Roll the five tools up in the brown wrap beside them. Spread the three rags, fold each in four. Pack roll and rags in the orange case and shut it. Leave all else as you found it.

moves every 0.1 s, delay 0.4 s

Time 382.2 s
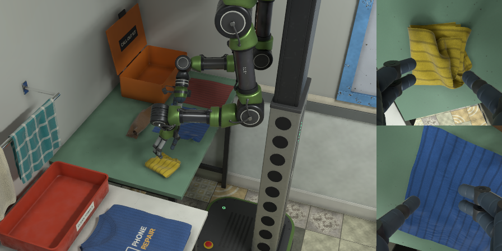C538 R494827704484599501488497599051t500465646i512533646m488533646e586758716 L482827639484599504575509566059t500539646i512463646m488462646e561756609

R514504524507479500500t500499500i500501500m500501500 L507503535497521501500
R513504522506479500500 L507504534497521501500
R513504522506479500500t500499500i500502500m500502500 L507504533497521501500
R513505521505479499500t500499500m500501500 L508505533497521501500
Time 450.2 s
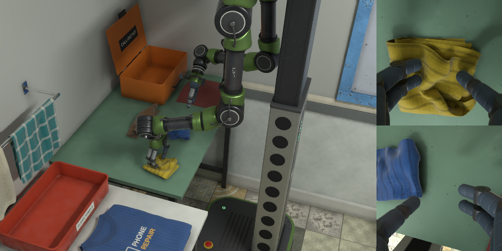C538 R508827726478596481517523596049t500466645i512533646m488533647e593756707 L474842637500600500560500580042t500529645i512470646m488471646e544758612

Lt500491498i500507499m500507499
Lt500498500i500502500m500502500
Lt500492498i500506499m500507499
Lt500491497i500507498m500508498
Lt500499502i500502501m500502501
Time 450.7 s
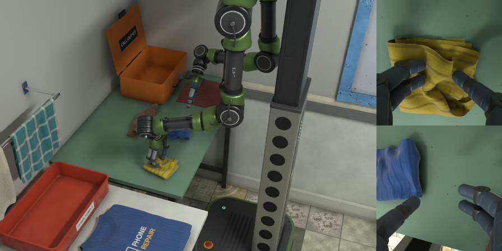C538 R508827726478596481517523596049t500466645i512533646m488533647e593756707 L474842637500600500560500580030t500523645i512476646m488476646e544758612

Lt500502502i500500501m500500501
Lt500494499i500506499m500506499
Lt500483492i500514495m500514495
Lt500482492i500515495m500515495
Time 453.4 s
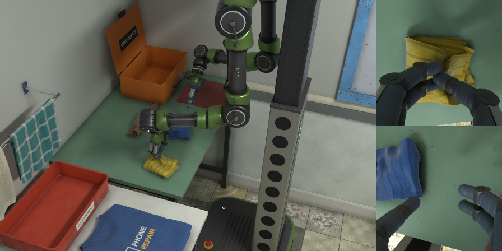C538 R508827726478596481517523596049t500466645i512533646m488533647e593756707 L474833637494600502559502581000t500500641i512496644m488496644e550757611

hold
hold
hold
hold
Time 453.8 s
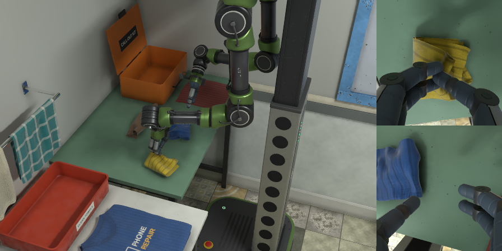C538 R508827726478596481517523596049t500466645i512533646m488533647e593756707 L474829638490599504559503581000t500500641i512496644m488496644e553757611

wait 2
L498500502499500499500t500494497i500506497m500506497
L495501504t500511502i500491501m500490501
Lt500529505i500475503m500479503
L498501502500500499500m500473502
Lt500524502i500479501m500478501
Li500488500m500487500
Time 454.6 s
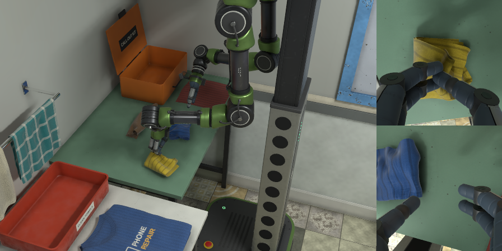C538 R508827726478596481517523596049t500466645i512533646m488533647e593756707 L474828638490599504559503581000t500501641i512496644m488496644e553757611

hold
Lt500502500
hold
L501500500
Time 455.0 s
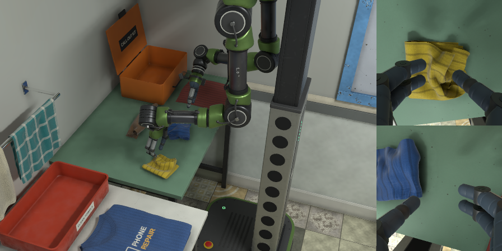C538 R508827726478596481517523596049t500466645i512533646m488533647e593756707 L472829639492600503559503581039t500529646i512473647m488472647e551757611

L501503500
L501507500500500499500
L500512500499500498500
L500516500499500497500
L500518501499500497500
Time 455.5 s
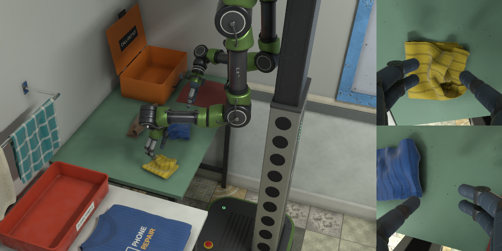C538 R508827726478596481517523596049t500466645i512533646m488533647e593756707 L472829639492600503559502581052t500535645i512466647m488466646e551757611

L500517501499500497500
L500514500
L501512500
L501511499
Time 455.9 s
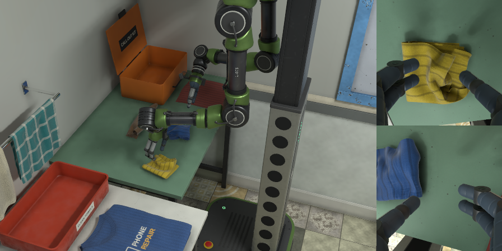C538 R508827726478596481517523596049t500466645i512533646m488533647e593756707 L472833639494600502559502581052t500535645i512466647m488466646e549757612

L501510500
L501508499
L501505500
hold
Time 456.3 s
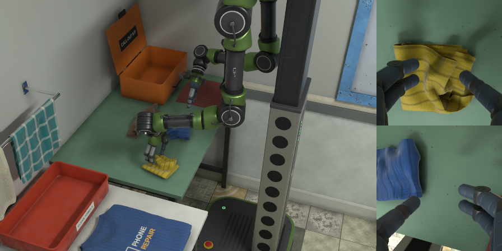C538 R508827726478596481517523596049t500466645i512533646m488533647e593756707 L472838639497600501559501581052t500535645i512466647m488466646e546758612

hold
hold
L501502499i500501500
L500503499t500496500i500504500m500503500
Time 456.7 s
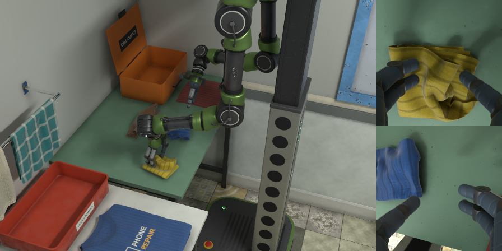C538 R508827726478596481517523596049t500466645i512533646m488533647e593756707 L472842639496600501559501581052t500535645i512466647m488466646e544758612

Lt500497500
L501501499t500495500i500505500m500505500
Lt500495499i500504499
Lt500486497i500511498m500510498
Lt500497500i500503500m500503500
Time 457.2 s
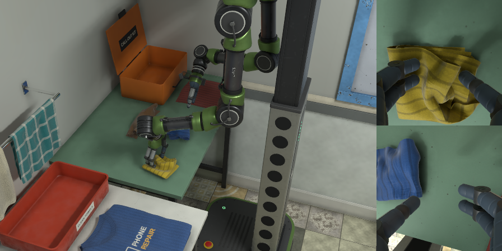C538 R508827726478596481517523596049t500466645i512533646m488533647e593756707 L472843639496600501559501581048t500533645i512468647m488468647e544758612

Lt500493499i500507499m500507499
Lt500502502i500499501m500499501
Lt500493499i500506499m500506499
Lt500486495i500511497m500511497
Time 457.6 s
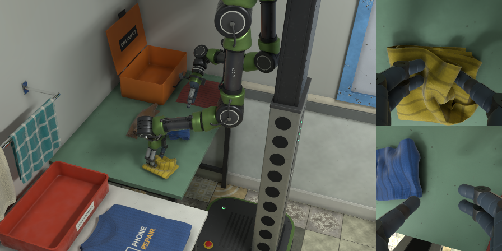C538 R508827726478596481517523596049t500466645i512533646m488533647e593756707 L472843639496600501559501581031t500524644i512476646m488475646e544758612

Lt500482493i500515496m500515496
Lt500485494i500513496m500513496
Lt500490496i500510497m500510497
Lt500493498i500508498m500508498
hold
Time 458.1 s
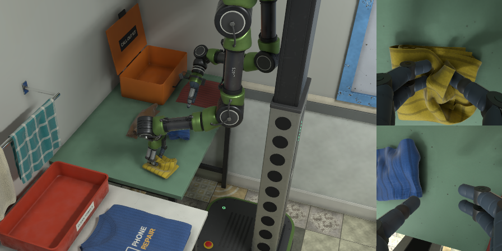C538 R508827726478596481517523596049t500466645i512533646m488533647e593756707 L472843639496600501559501581007t500510640i512487644m488486644e544758612

Lt500493498i500508498m500507498
Lt500492497i500509497m500508497
Lm500508497
Lt500491496m500509497
Li500510496
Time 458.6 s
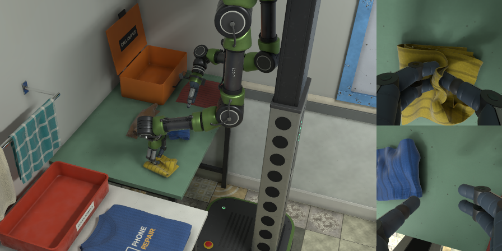C538 R508827726478596481517523596049t500466645i512533646m488533647e593756707 L472843639496600501559501581000t500505640i512492644m488492643e544758612

hold
Lt500490496
L500499500m500509496
L500496500
L500492500500499501500i500511496m500510496
L501487500501499502500t500490495
L501484501501499503500
L500482501501500503500t500489495i500512495m500511496
L500481501501500503500
L500480501501500503500m500511495
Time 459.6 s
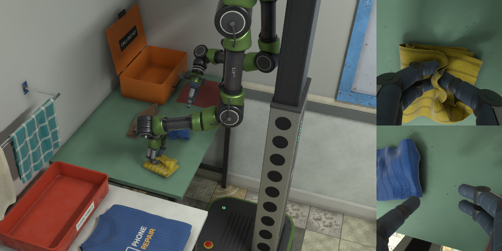C538 R508827726478596481517523596049t500466645i512533646m488533647e593756707 L472842639496600501559501581000t500505641i512492644m488492644e544758612

L500480501501499503500
L500481501502499503500
L500482501502499503500
L500484501501500503500
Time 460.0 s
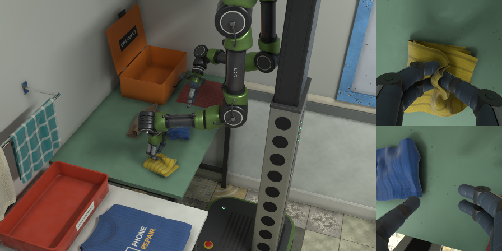C538 R508827726478596481517523596049t500466645i512533646m488533647e593756707 L472836639493600503558502581000t500505641i512492645m488492645e548758612

L500487501
L500492500500500501500
hold
hold
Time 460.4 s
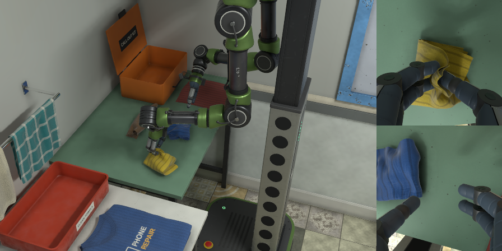C538 R508827726478596481517523596049t500466645i512533646m488533647e593756707 L471829640489599504557503582000t500505641i512492645m488492645e551757611

hold
L500494501501500502500
L498486503502499504500
L495476505503499507500
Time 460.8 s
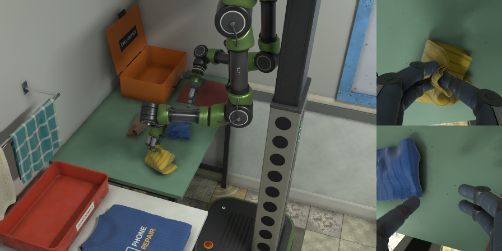C538 R508827726478596481517523596049t500466645i512533646m488533647e593756707 L471826640487599505557504582000t500505641i512492645m488492645e552757611

L492469506503499509500
L491464507504499510500
L491463508504498510500
L491463508504498510500
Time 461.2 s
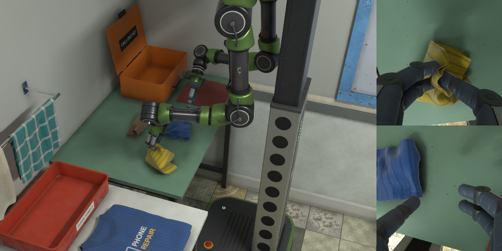C538 R508827726478596481517523596049t500466645i512533646m488533647e593756707 L470823640484599506557504582000t500505641i512492645m488492645e553757611

L490463508504499510500
L490463508504499509500
L490464508504499509500
L488465509504498509500
